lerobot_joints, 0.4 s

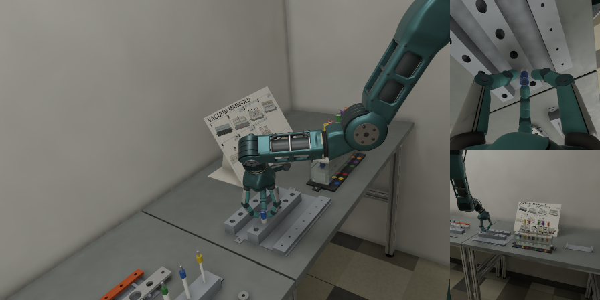R joints -56 21 67 -40 -88 -90, 367 306 79, -1 0 -100, -85 53 0, 27, tips 0 -22 153, 19 11 152, -19 11 152. Torso joints 828. Base. Camera -405 653 674, 86 -29 -41, -38 -91 -15
{"j1.pos": -56.4, "j2.pos": 20.5, "j3.pos": 67.2, "j4.pos": -39.8, "j5.pos": -87.5, "j6.pos": -89.8, "grip.pos": 18, "thumb_x.pos": 0.0, "thumb_y.pos": -22.1, "thumb_z.pos": 152.6, "index_x.pos": 18.6, "index_y.pos": 10.7, "index_z.pos": 152.1, "middle_x.pos": -18.7, "middle_y.pos": 10.8, "middle_z.pos": 152.3, "t1.pos": 828.3, "forward.pos": 0.0, "left.pos": 0.0, "turn_left.pos": 0.0}

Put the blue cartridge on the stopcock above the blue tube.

{"j1.pos": -56.2, "j2.pos": 20.5, "j3.pos": 67.0, "j4.pos": -39.8, "j5.pos": -87.2, "j6.pos": -89.8, "grip.pos": 14, "thumb_x.pos": 0.0, "thumb_y.pos": -16.1, "thumb_z.pos": 152.5, "index_x.pos": 14.1, "index_y.pos": 8.2, "index_z.pos": 152.1, "middle_x.pos": -14.2, "middle_y.pos": 8.3, "middle_z.pos": 152.3, "t1.pos": 828.3, "forward.pos": -0.2, "left.pos": 0.0, "turn_left.pos": 0.0}
